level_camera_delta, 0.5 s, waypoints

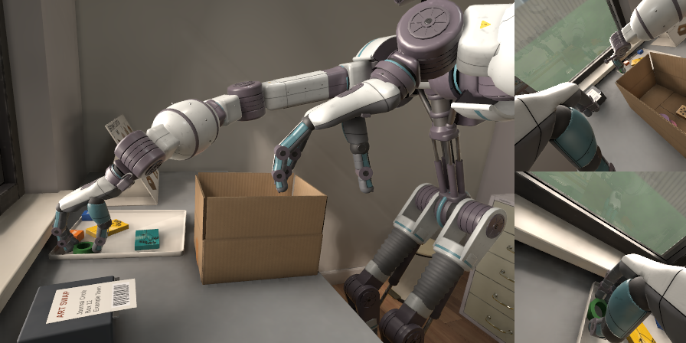R -378 367 653, -6 100 1, -99 -6 -8, 36, tips 21 27 153, 30 83 154, 6 83 155. L 121 133 490, -1 100 1, 100 1 6, 119, tips 21 14 152, 30 -130 154, 6 -130 155. Base. Camera 1177, 2 25 97, 100 -7 0

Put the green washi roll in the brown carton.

R504458500500500500485t500511498i500496499m500495499 L500500500t500500500i500500500m500500500 B500500500
